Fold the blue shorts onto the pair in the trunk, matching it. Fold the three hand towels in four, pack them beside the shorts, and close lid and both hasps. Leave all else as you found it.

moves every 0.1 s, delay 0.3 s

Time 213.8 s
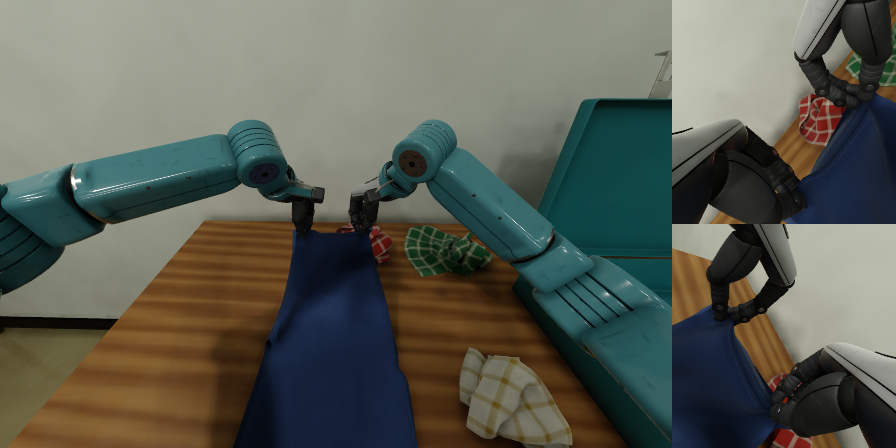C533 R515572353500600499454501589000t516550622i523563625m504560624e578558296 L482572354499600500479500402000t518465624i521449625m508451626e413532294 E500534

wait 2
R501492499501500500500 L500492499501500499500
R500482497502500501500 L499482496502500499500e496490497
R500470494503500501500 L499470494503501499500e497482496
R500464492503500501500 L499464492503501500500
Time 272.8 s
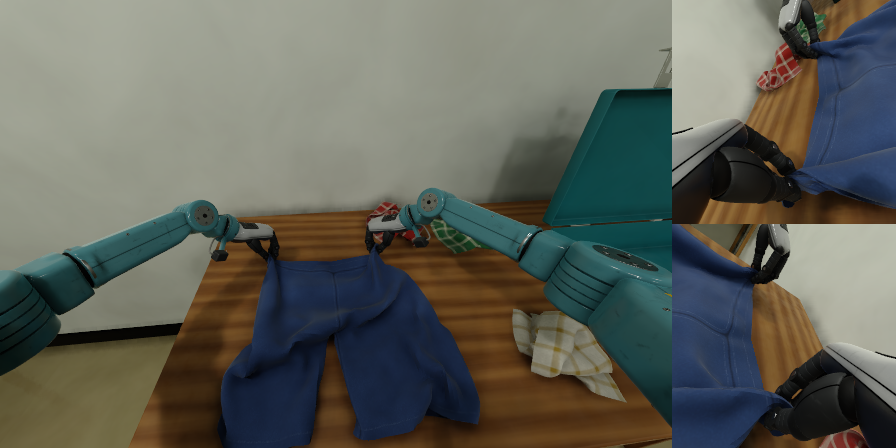C536 R528615375492600504414491549000t517542625i522555625m504549627e586560300 L452615367507600505426509434000t516454625i524441626m503446627e405557284 E494537

hold
hold
L500500500500501500500 E503504
E512518
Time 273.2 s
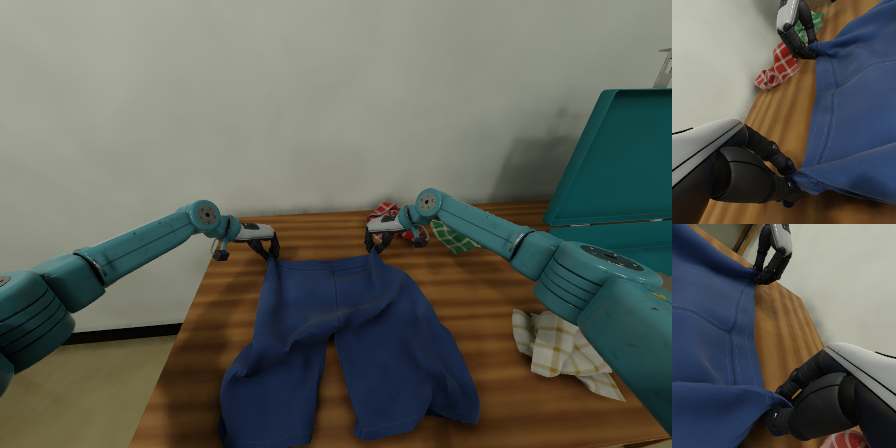C536 R528616376492600504413491549000t517542625i522555625m504549627e583560301 L452616368506600506425509434000t516454625i524441626m503446627e408558285 E494537

E522533
E525537
hold
hold
hold
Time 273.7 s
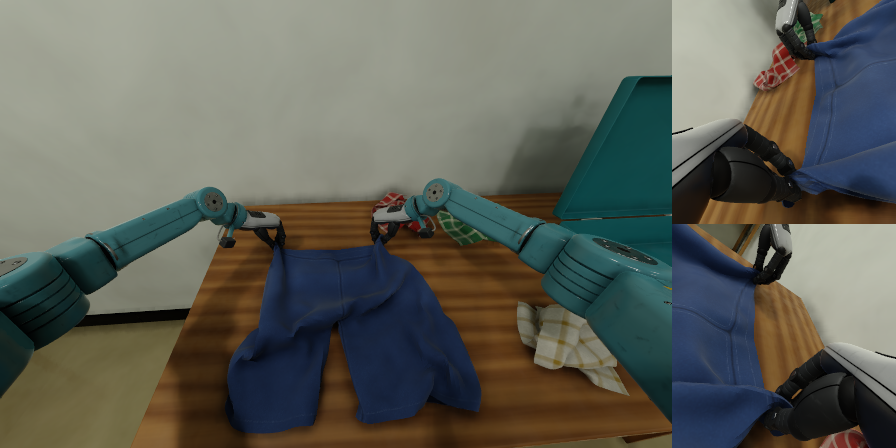C540 R534615376492600505415491552000t517542625i522555625m504549627e586559298 L458615371507600505422509438000t516454625i524441626m503446627e410557290 E497541

hold
hold
hold
hold
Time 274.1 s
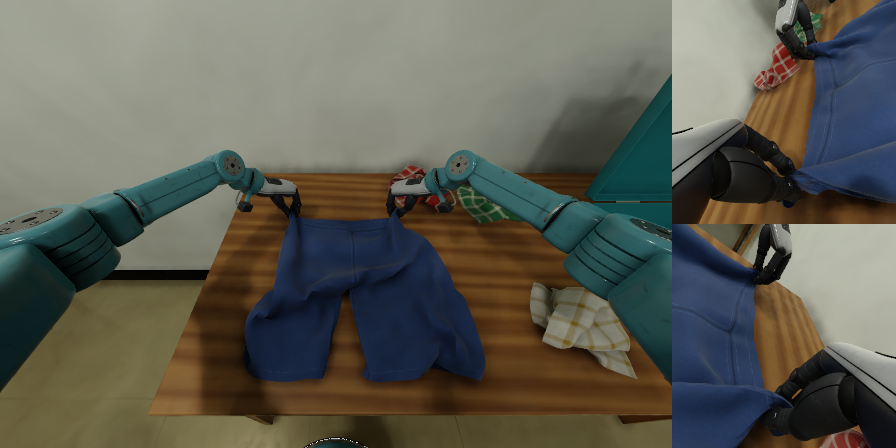C545 R543613374493600505419491557000t517542625i521555625m504549627e590557294 L467613374507600505418509443000t516454625i524441626m503446627e414555296 E500546

R500501506500496498500 L498500507500503502500
R498501511499493497500 L498500513499507503500
R497501513499491497500 L498501516499509503500
R498502509499492498500 L499502510499509502500
R498501506499494498500 L500501504
L500501501500502501500
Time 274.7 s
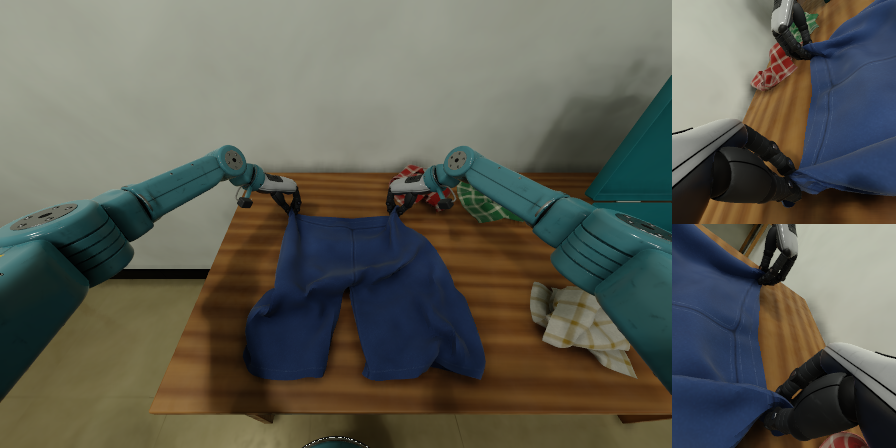C545 R542613377494600504416493553000t517542625i521555625m504549627e584557296 L466613377505600504416506447000t516454625i524441626m503446627e420555298 E500546

R499500500
hold
hold
hold
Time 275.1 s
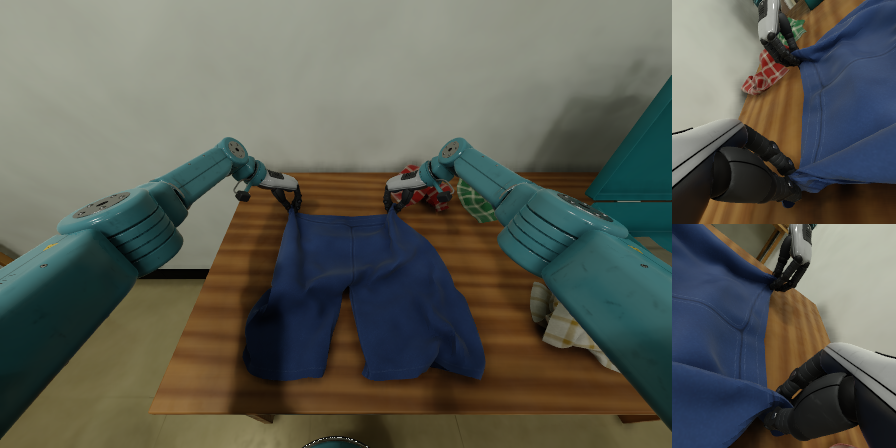C545 R541614379496600502411496546000t517542625i521555625m504549627e568553301 L466614380504600503411505454000t516454625i524441626m503446627e435553301 E500546

hold
hold
hold
R500501500
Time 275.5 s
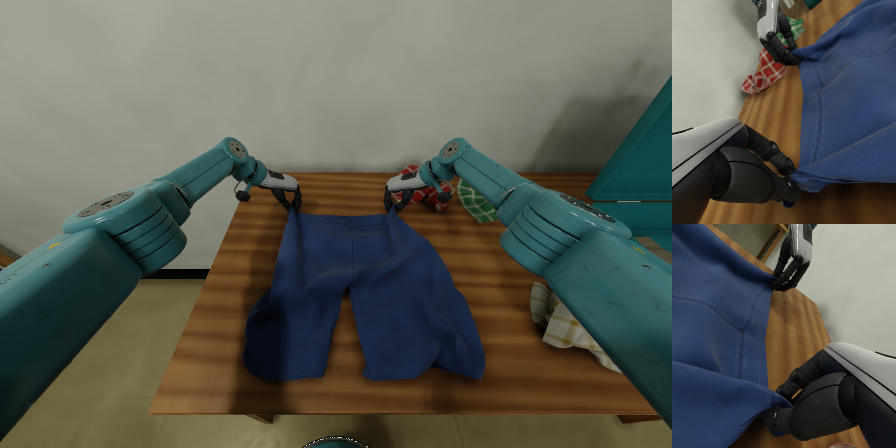C545 R542614379497600502411496546000t517542625i521555625m504549627e569554301 L466614380504600503411504454000t516454625i524441626m503446627e435553301 E500546

L500501500
R500502500
L500501500
hold
hold
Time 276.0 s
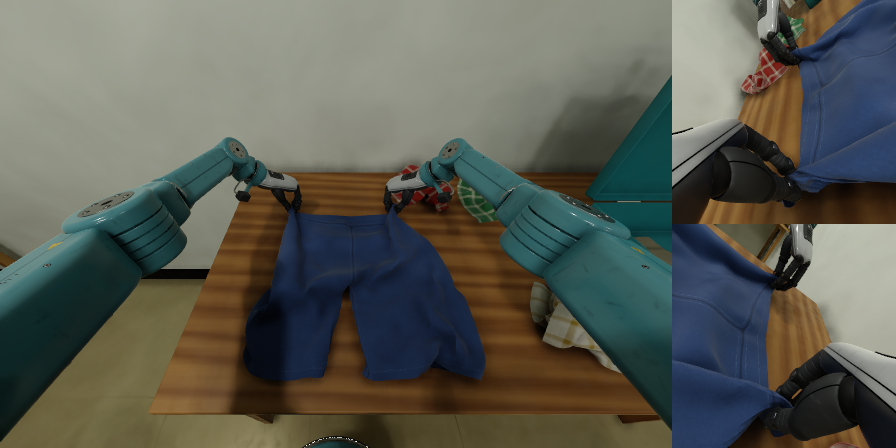C545 R542614379497600502411496546000t517542625i521555625m504549627e569554301 L466614380504600503411504454000t516454625i524441626m503446627e435553301 E500546

hold
Rt501526487i498486493m501492494 Lt502473487i496517493m502510494
R502500500t499503497i499503499m500511500 L499501500t500494496i497504497m501497497
R503500500t498477500i500518500m500529500 L498500500t499519500i498489500m501486499
R504500499t499471501i501523501m501537501 L498500500t499526500i499485500m501481500
R503500499t499466500i501525500m501528498 L498500500t500528499i499484500m501481500
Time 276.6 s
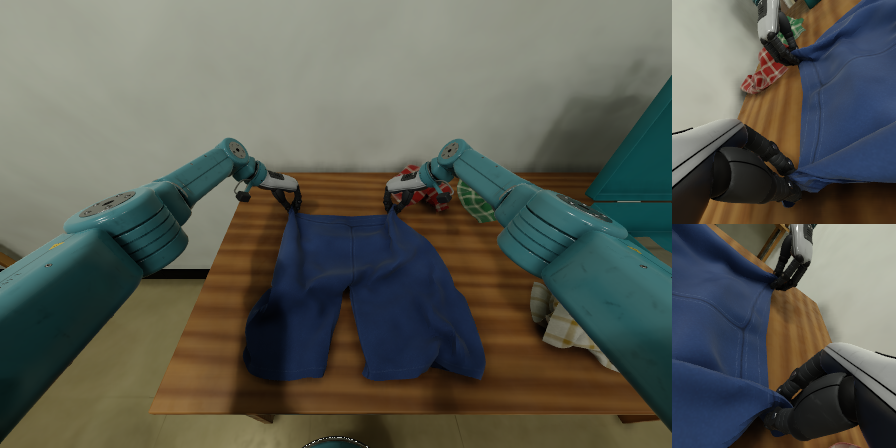C545 R542615379497600502411496546000t517542625i521556625m503550626e569554301 L466614380504600503411504454000t516454625i523441626m503446626e436553301 E500546

R503501499t500480499i500516500m501513498 L498500499t500518499i499491500m500489500
R503500500 L498500499t500507500i500497500m500496500
R503500499t500497500 L497500500
R503499499 L498500500i500501500m500501500
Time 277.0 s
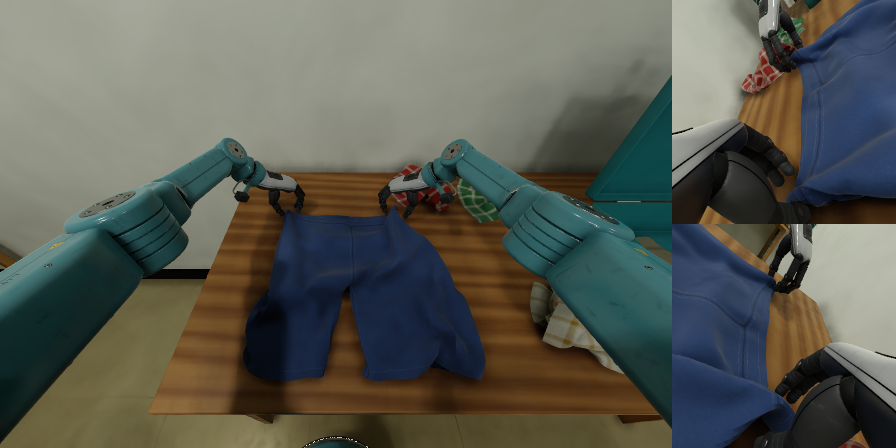C545 R543615379497600502411496546054t515514625i521581626m504585626e570554300 L465614380504600503411504454037t515478624i521425625m504426625e436553301 E500546

R504500499 L498500500
R503501500 L498501499
R503501500 L498501499
R503501499 L498501500
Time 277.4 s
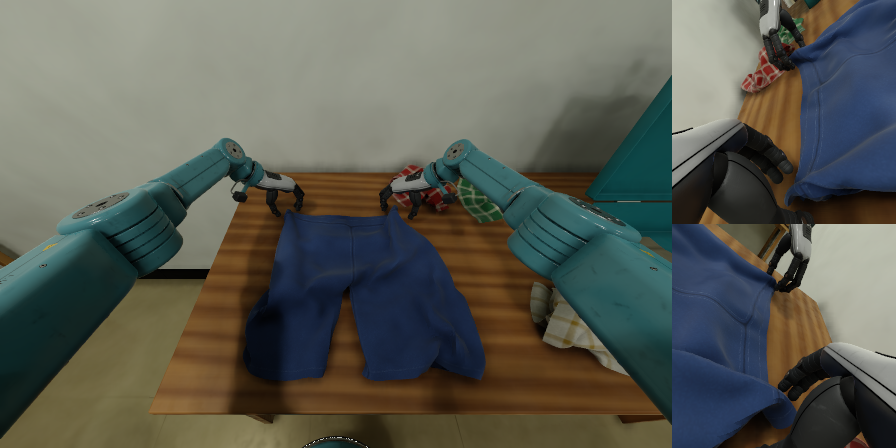C545 R545614379497600502411496546063t515508624i521586626m504586625e572554300 L464614379503600503411504454043t515482625i521424625m504424626e434553301 E500546

R504501499 L498501500
R504502499 L498501500
R503502499
R503502499 L498501500
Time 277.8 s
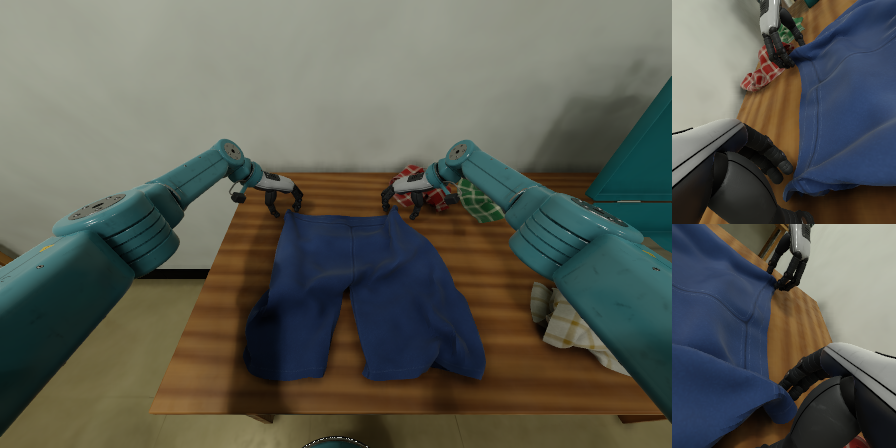C545 R546615378497600502411496546063t515508624i521586626m504586625e573554300 L463615379503600503411504454042t515482625i521425625m504425625e433554301 E500546

R504502500 L498501499
R503501500 L498501499
R502501499 L497501500
R504501499
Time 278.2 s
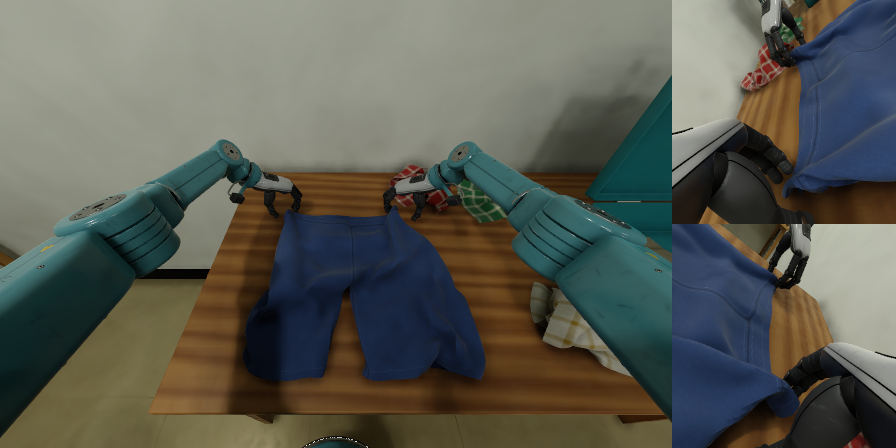C545 R547616378497600502411496546063t515508624i521586626m504586625e574555300 L462615379504600503411504454042t515482625i521425625m504425625e433554301 E500546

R504502499 L499500500
R502501500 L498501500
hold
hold
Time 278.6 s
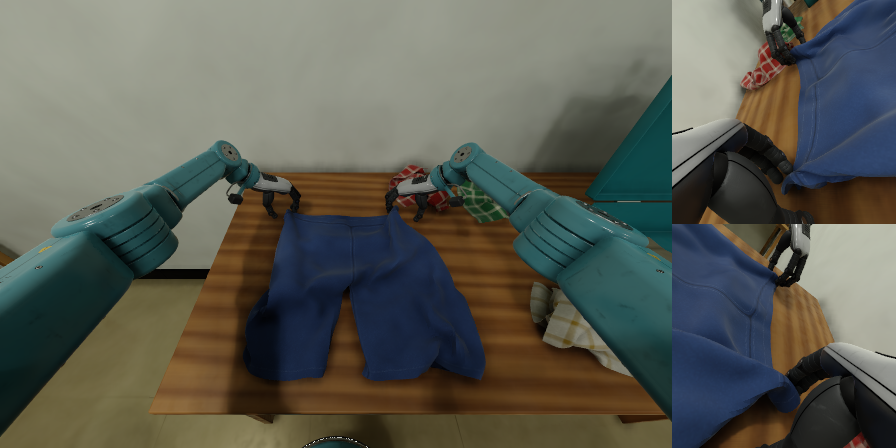C545 R549616378497600502411496546063t515508624i521586626m504586625e574555299 L461615379504600503411504454042t515482625i521425625m504425625e432554301 E500546

R500500500
hold
R500495501500499500500e483492505 L500495501500502500500e515493502
R499491501500498500500e474487507 L500491500500503500500e525489504
R498492500500498500500e483490504 L501493499e518491503
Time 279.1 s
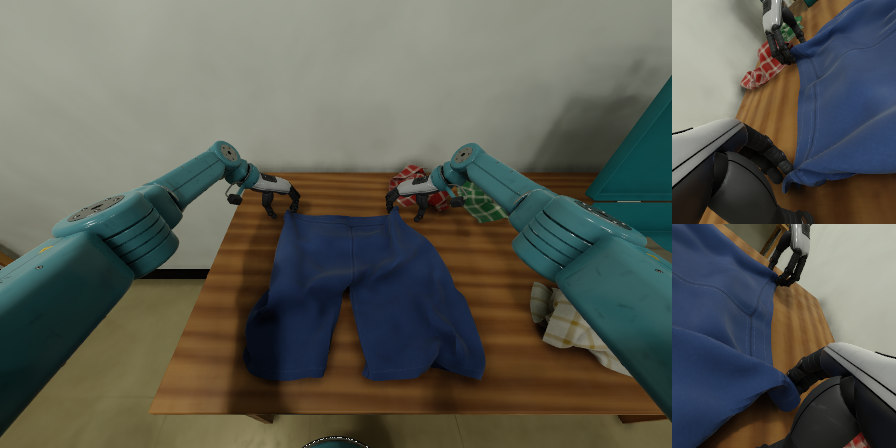C545 R549616378497600502411496546063t515508624i521586626m504586625e574555300 L461616379504600503411504454042t515482625i521425625m504425625e432554301 E500546

Re495497501 Le506497501
hold
hold
hold
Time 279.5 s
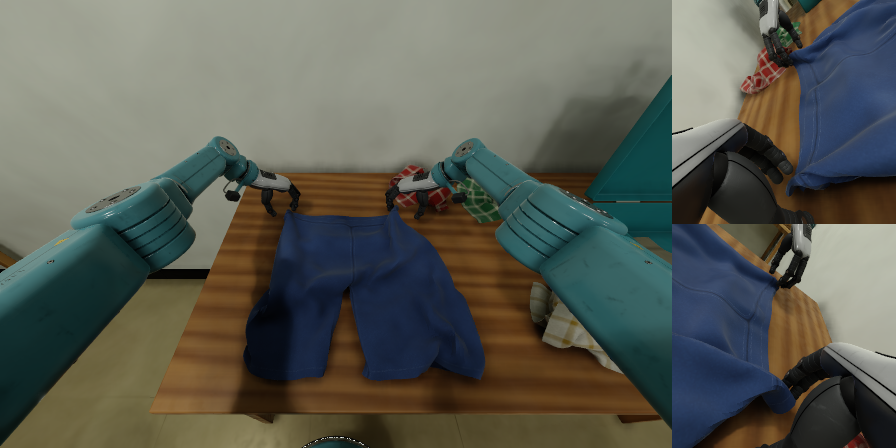C545 R549614378496600502410496544063t515508624i521586626m504586625e567552301 L461614379504600503410505456042t515482625i521425625m504425625e439551302 E500546

R499493502501501501500t500506500i500495500m500494500e524505496 L499494502501500499500t500498500i500501500e473505498
R498487500501501503500t500511500i500490500m500489500e543509491 L499490500501499498500t500492498i500504499m500503499e452509494
R499484497502502504500t500512500i500489500m500488500e540507490 L497488497501498497500t500497500i500502500m500502500e456507493
R499476497503503507500t500501500i500499500m500499500e536504488 L497481496502496494500t500494499i500504500m500502500e460502491
R499464497505505511500t500509499i500495499m500498499 L495471494504494491500t501489498i500507499m500504499
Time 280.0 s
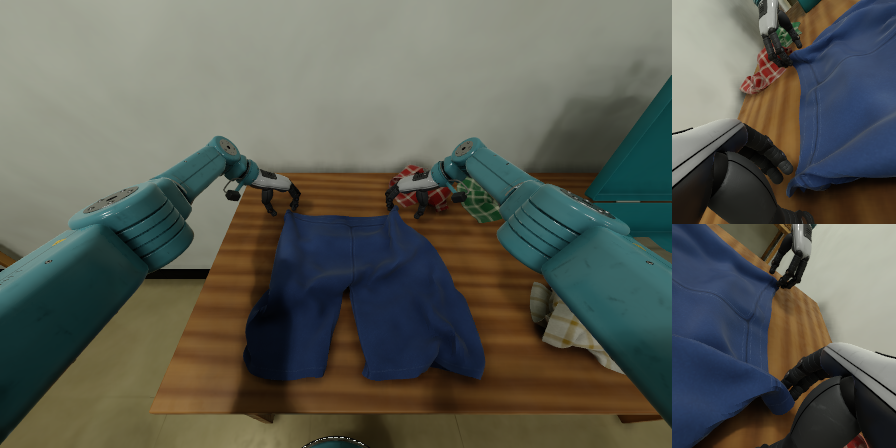C545 R549613379496600503410495544061t515509625i521585626m504585625e570552301 L461613379504600503410505457042t515482625i521425625m504425625e435552301 E500546

R503461487504505508500t500501500i500496500m500497500 L492467484503494493500t500498500i500501500m500501500
R508464473501505502500t500504500 L490468470500495498500t500504500i500498500
R512473461498504498500t500507499i500495499m500497500 L490473460499497501500
R514480455498503498500t501519496i500488498m500494499e546489469 L490479455498497502500t499505501
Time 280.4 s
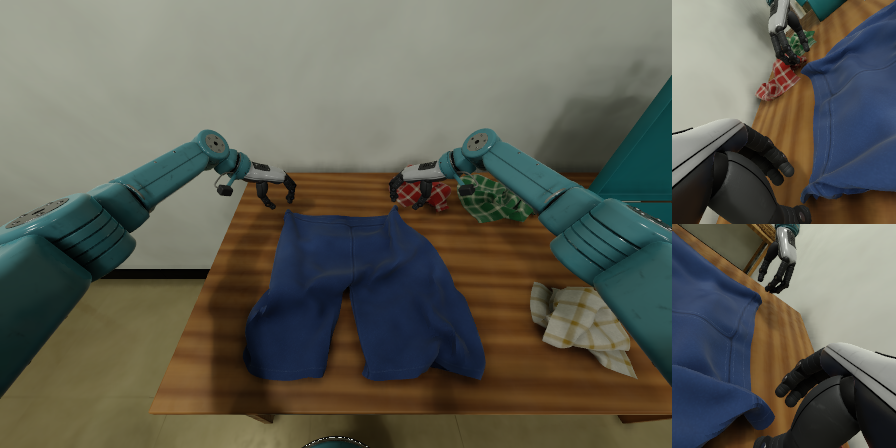C545 R548603378487599507413485548045t515517625i521577626m504577625e588554296 L460604378511599507413513452031t516474624i521430625m504427625e416553297 E500546

R515486453498502498500t500499500i500501500m499500500e542489466 L489485453
R516489451497502498500t500494501i500503501m500501500 L489488452498498501500
R515493450497502497500 L489493451498498502500
R514496450497502497500 L489497451498498502500e471489468
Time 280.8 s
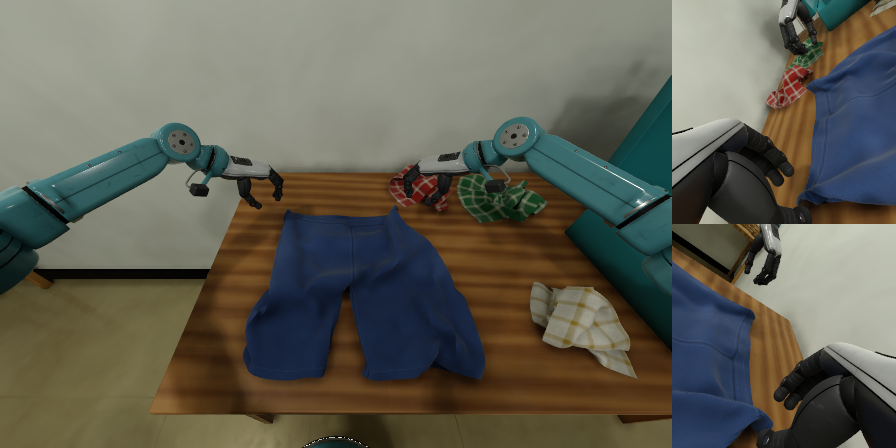C545 R552590364488599509417485554028t515527623i521569625m504572625e608551284 L456593363511599508417513446035t515478624i521428625m504428625e394549287 E500546

R514499450497502497500i500501500 L488499450497499502500
R514501450497502498500 L488499450497500503500
R514502450497502498500 L488501450497501503500
R513502450497502498500 L488502450497501503500
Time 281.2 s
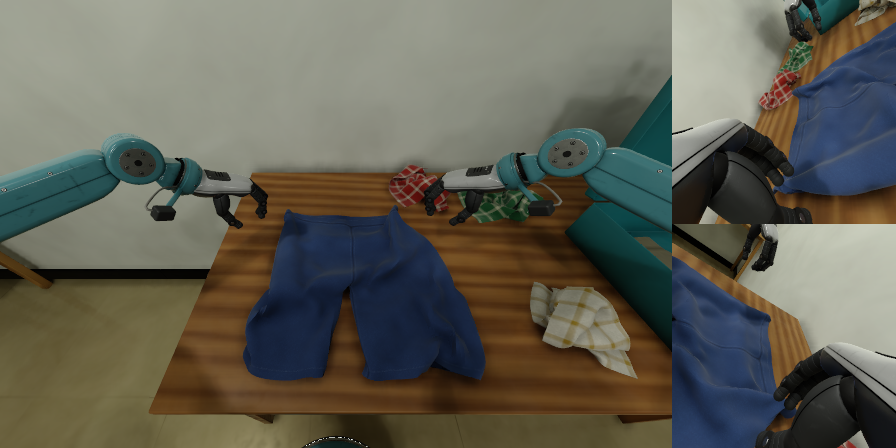C545 R559587343492599507419490557035t515522624i521572625m504572625e623547268 L451589343508599507419510443036t515478625i521428625m504428625e380545273 E500546

R512504450497502497500 L487502450
R512506450497502497500 L488503450498501502500
R511507453498502498500 L489503453497501503500
R509507458498502498500 L490504458
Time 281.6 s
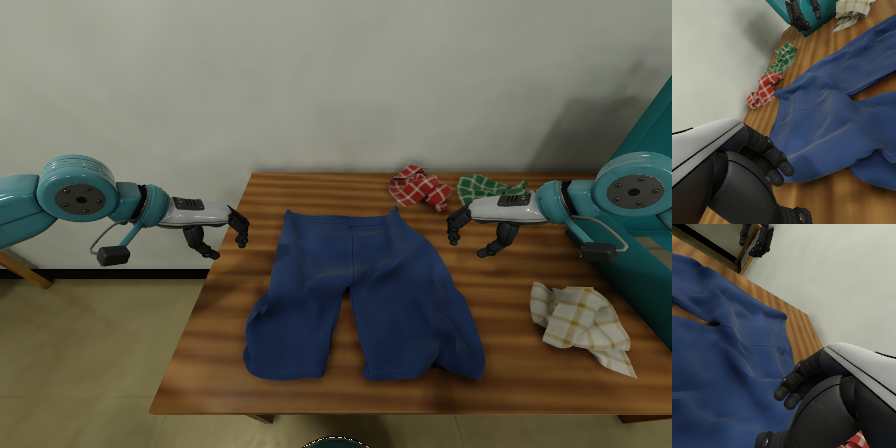C545 R565587322496600504421494560036t515521624i521572625m504573625e632543251 L445590322504600504418505442036t515478625i521428625m504428625e371542258 E500546

R507507467 L491504467498500502500
R505506475498501499500 L493504475
R504504484 L497503484
L499501493
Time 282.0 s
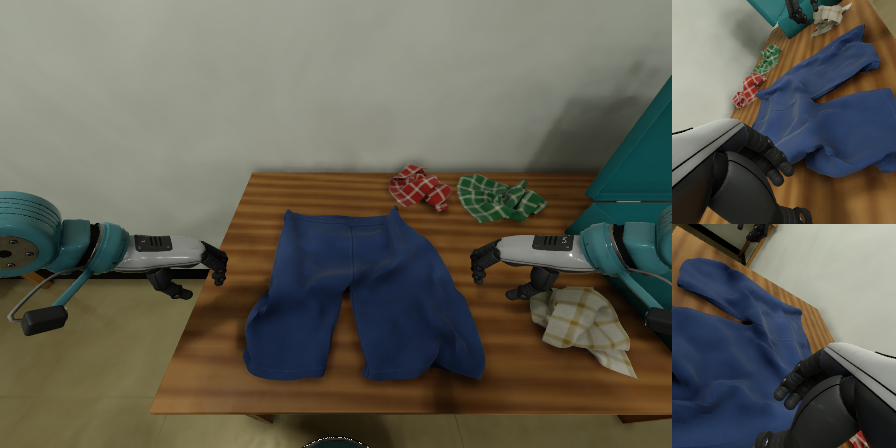C545 R570590302499600502423498563036t515521624i521572625m504573625e635536233 L440591302501600501418502443036t515478625i521428625m504428625e365539242 E500546

R500501499
hold
hold
B495498500
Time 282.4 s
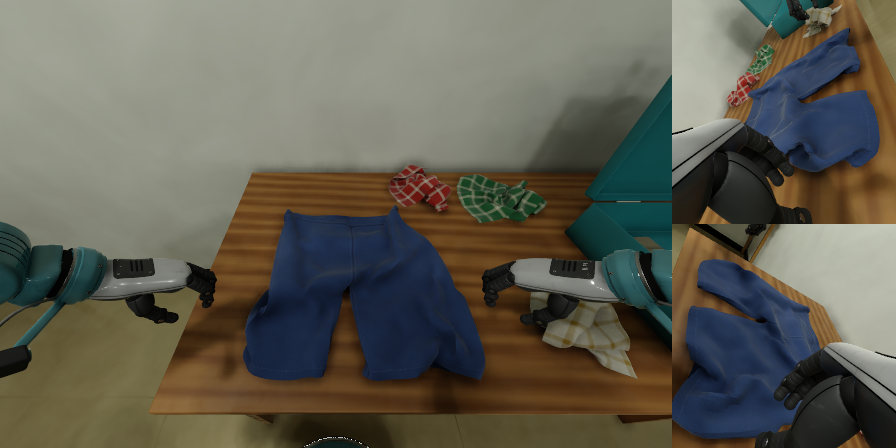C545 R571591294500600500423500564036t515521624i521572625m504573625e636533225 L439592294500600500418500443036t515478625i521428625m504428625e364537234 E500546

B483492500
B469486501
L501498497500500501500 B460482501
B460482501
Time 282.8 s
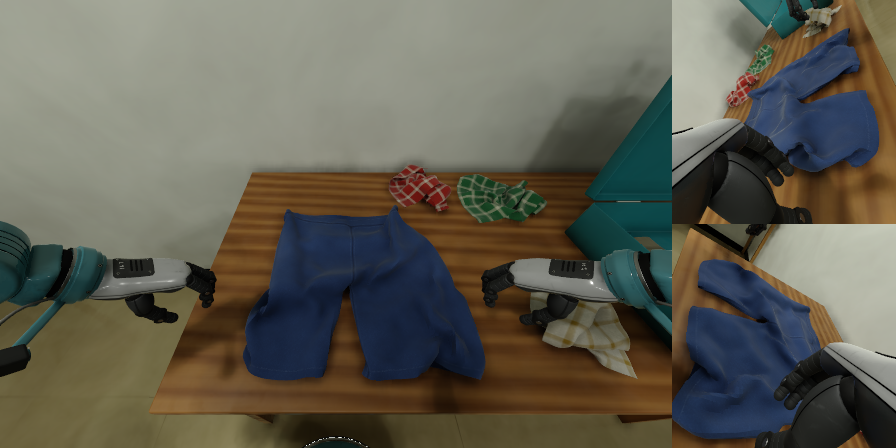C545 R571592294500600500423500564036t515521624i521572625m504573625e636533225 L439592294500600500418500443036t515478625i521428625m504428625e365537234 E500546

B469486501
L500501502 B484493501
hold
hold
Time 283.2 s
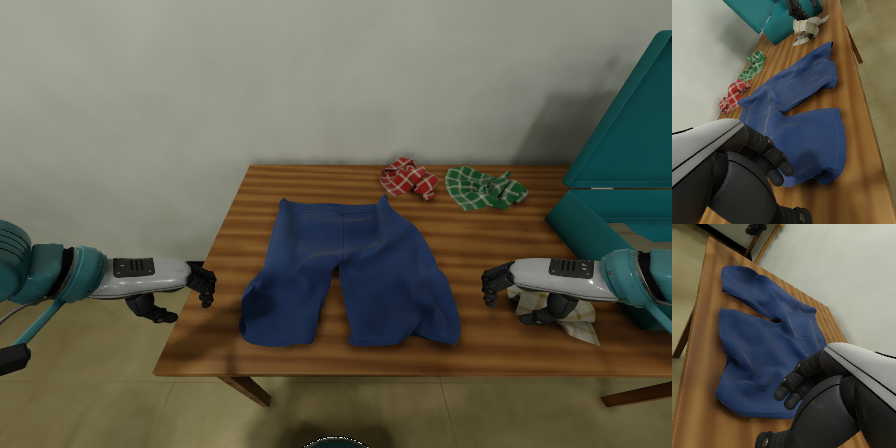C545 R571591295500600500423500564036t515521624i521572625m504573625e635533226 L438591294499600500418500443036t515478625i521428625m504428625e364538235 E500546

hold
hold
hold
hold
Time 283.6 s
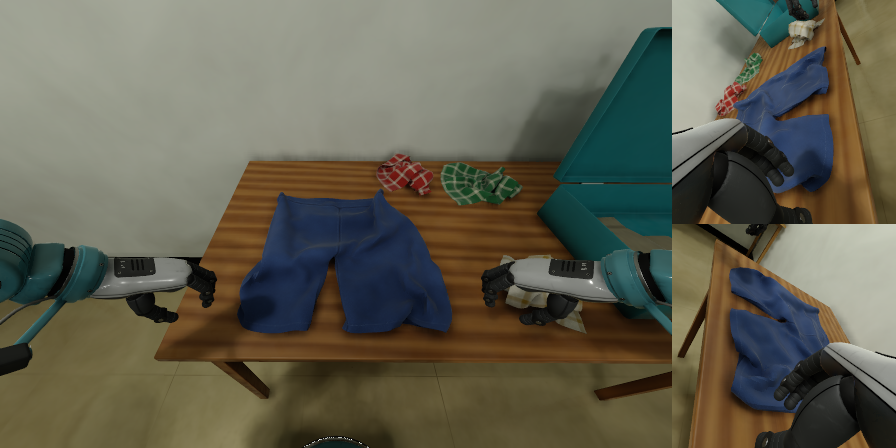C545 R571592294500600500423500564036t515521624i521572625m504573625e636533225 L439592294500600500418499443036t515478625i521428625m504428625e365538235 E500546

R494502502t500504500i500496500m500497500 L506502504t500495500i500503500m500504500
R488504505t500505500i500495500m500496500 L512504509t500494500i500504500m500505500
R482507508t500505500i500495500m500496500 L518508514t500494500
R478510510t500505500i500496500m500496500 L522511517i500504500m500504500
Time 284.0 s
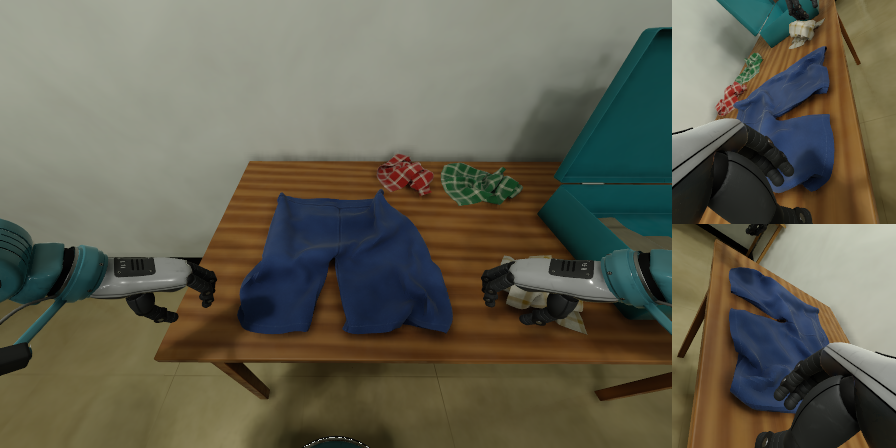C545 R571592294500600500423500564036t515521624i521572625m504573625e636533226 L439592294499600500418499443036t515478625i521428625m504428625e364538235 E500546

R476513510t500502499m499500500 L524514517t500499500i500499500m500501500
R477516509t500511497i500493498m500497499 L523516516t501494498i500503499m500502499
R479520508t500501500i500499500m500500501 L522519514t500499500i500501500m500501500
R481523507501501500500t500507499i500495499m500497500 L520522511t500497499
